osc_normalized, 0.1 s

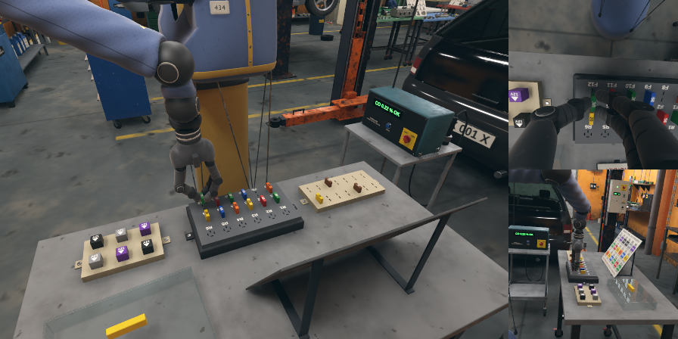R 617 -285 97, 1 6 -100, 3 100 6, 2, tips 0 -13 176, 15 12 177, -15 12 177. Base. Camera 1257 -403 620, -75 33 -57, 40 92 0

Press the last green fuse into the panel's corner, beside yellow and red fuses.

[0.000, 0.000, 0.000, 0.000, 0.000, 0.000, 1.00, 0.000, 0.000, 0.000, 0.000, 0.000, 0.000, 0.000, 0.000, 0.000, 0.000, 0.000, 0.000]
